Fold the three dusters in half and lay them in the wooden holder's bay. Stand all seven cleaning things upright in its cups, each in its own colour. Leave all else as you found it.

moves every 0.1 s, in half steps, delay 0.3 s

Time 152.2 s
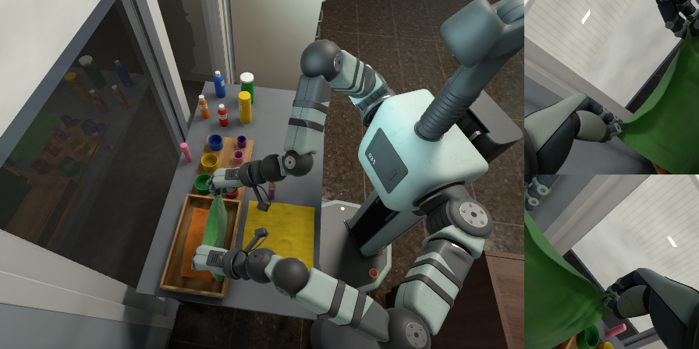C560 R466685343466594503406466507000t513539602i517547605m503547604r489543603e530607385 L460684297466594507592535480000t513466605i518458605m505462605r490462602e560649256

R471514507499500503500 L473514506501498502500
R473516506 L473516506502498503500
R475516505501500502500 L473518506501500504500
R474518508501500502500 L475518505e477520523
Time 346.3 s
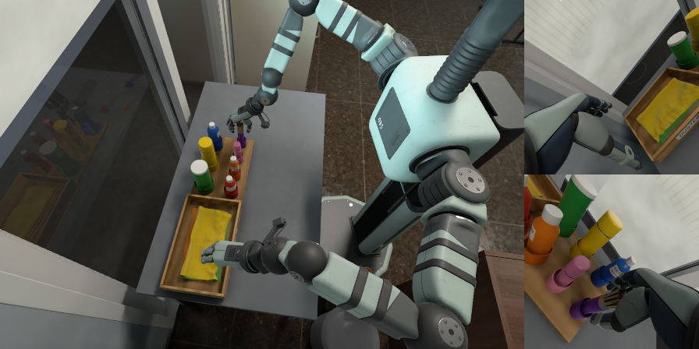C560 R478716425500600500400500505046t513510605i518568605m503569606r490568603e528610454 L476677297486599503597514480081t513510603i517412605m503411606r490410602e565629255

R503476501
R503462501
R503450501
R503442501
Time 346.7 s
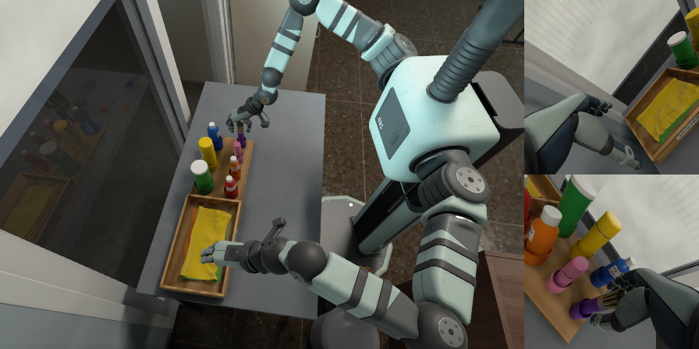C560 R478715425500600500400500505049t513509605i518570605m503570606r490570603e529608454 L476677297486599503597514480081t513510603i517412605m503410606r490410602e565629255

R503440501t500498500i500502500m500502500r500503500
R500440500499500498500t500495500i500506500m500505500r500506500
R501440502t500491500i500509500m500508500r500509500
R504444507t500489500i500511500m500510500r500510500
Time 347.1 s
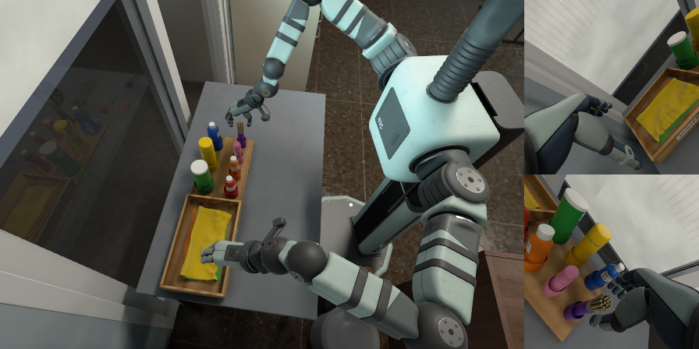C560 R478704425500600501400499505050t513508605i518570605m503571606r490571603e534599456 L476677297486599503597514480081t513510603i517412605m503410606r490410602e565629255

R507448514t500489500i500511500m500511500r500510499
R510456522499500503500t500490499m500511500r500510499
R513462530499500506500i500505499
R517470539499500506500r500504500e535494541
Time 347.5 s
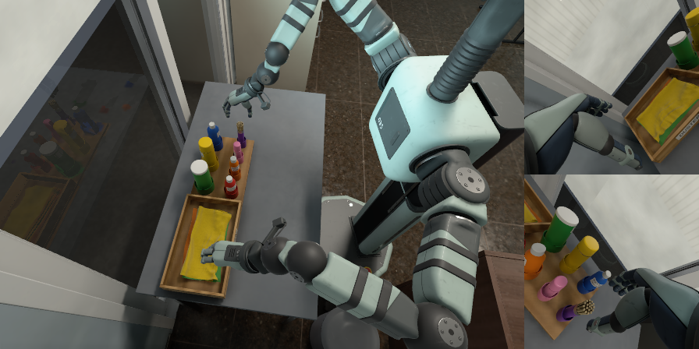C560 R479692425500600500400500505071t513497605i518582605m503581606r490581603e541592458 L476677297486599503597514480081t513510603i517412605m503410606r490410602e565629255

R520474547500500507500e540500548
R520480551500500507500e543504548
R523482552500500507500e546506546
R522482550e545508545
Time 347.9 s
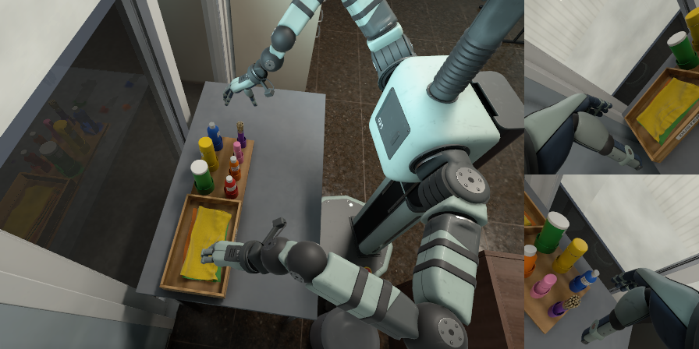C560 R481684432497600500400497505081t513490603i518589604m503590606r490590602e549590466 L476677297486599503597514480081t513510603i517412605m503410606r490410602e565629255

R519484543501500504500
R514490532501500504500
R509494520
hold
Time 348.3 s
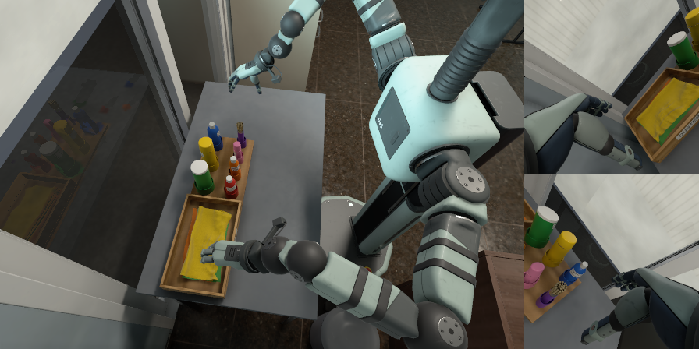C560 R485680443492600500400492505081t513490603i518589604m503590606r490590602e559591477 L476677297486599503597514480081t513510603i517412605m503410606r490410602e565629255

hold
R503498501
hold
hold
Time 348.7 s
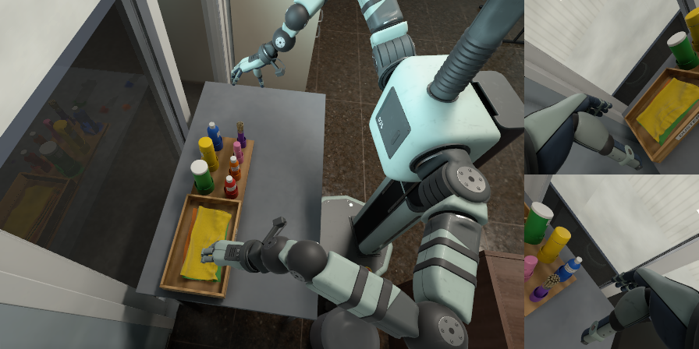C560 R486679447490600500401490505081t513490603i518589604m503590606r490590602e562592479 L476677297486599503597514480081t513510603i517412605m503410606r490410602e565629255

hold
hold
hold
hold
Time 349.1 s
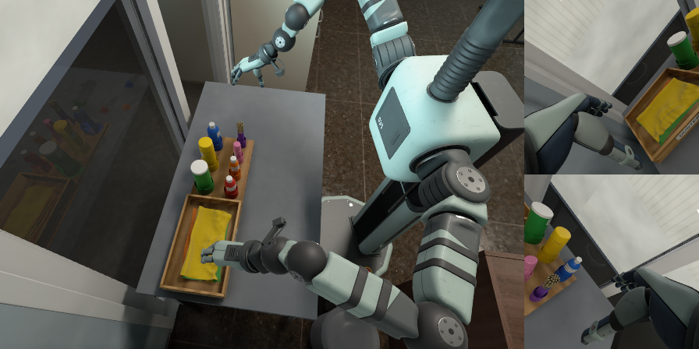C560 R486679447490600500401490505081t513490603i518589604m503590606r490590602e562592479 L476677297486599503597514480081t513510603i517412605m503410606r490410602e565629255

hold
hold
hold
hold
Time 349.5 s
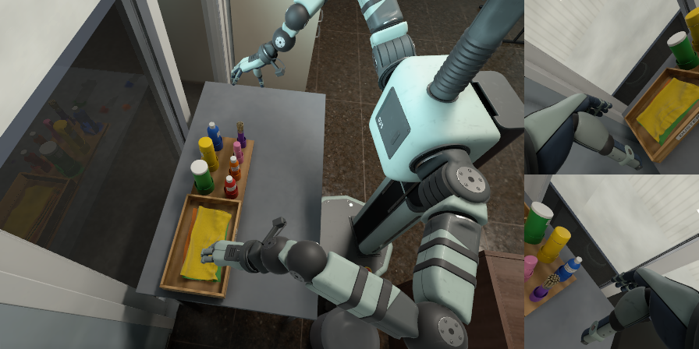C560 R486679447490600500401490505081t513490603i518589604m503590606r490590602e562592479 L476677297486599503597514480081t513510603i517412605m503410606r490410602e565629255

hold
hold
hold
hold
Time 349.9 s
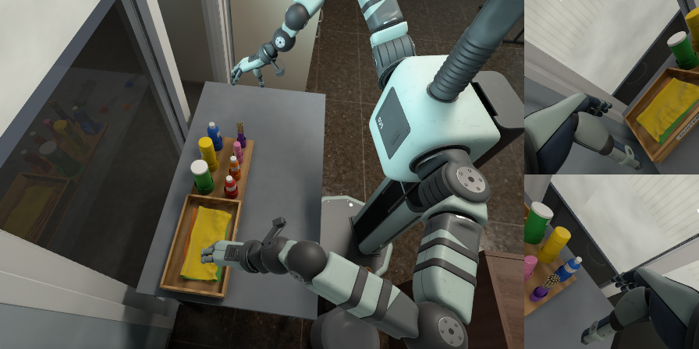C560 R486679447490600500401490505081t513490603i518589604m503590606r490590602e562592479 L476677297486599503597514480081t513510603i517412605m503410606r490410602e565629255

done
